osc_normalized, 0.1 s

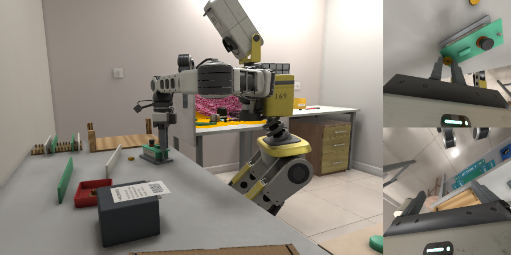R 309 -171 915, 0 0 -100, 0 100 0, 110. L 379 222 807, 0 0 -100, -11 -99 0, 21. Base. Camera 284 1124 1022, 0 -99 -17, -100 1 -2

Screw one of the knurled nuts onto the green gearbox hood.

[0.000, 0.000, 0.000, 0.000, 0.000, 0.000, -1.00, 0.006, 0.001, 0.000, -0.001, 0.001, -0.336, 1.00, 0.000, 0.000, 0.000]
